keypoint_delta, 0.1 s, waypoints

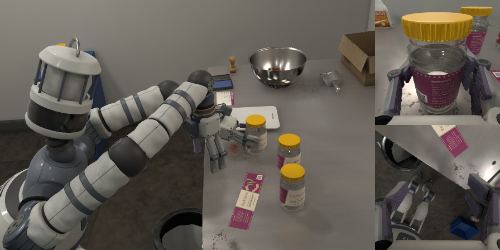R -16 728 987, 0 100 0, 51 0 -86, 94. L 165 883 1304, 91 14 -40, -40 0 -91, 68. Camera 948, -5 53 85, 100 10 0

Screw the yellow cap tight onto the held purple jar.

R500500499499499501500499501 L499488497503501509495501490
